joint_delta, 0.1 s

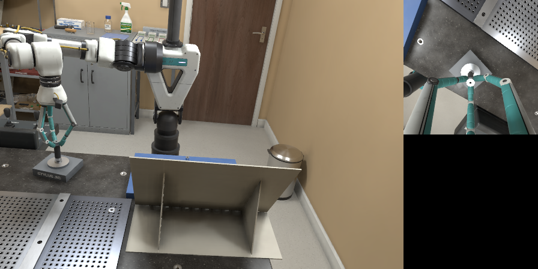R joints 133 80 -119 106 -82 96 -62, 439 -406 110, 0 0 -100, -6 -100 0, 15, tips 0 -14 199, 12 6 199, -12 7 199. Torso joints 281. Base. Camera 1461 -139 680, -87 19 -45, 15 98 11

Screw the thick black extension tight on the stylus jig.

R508501492503500498869485t500509497i488494495m511492495
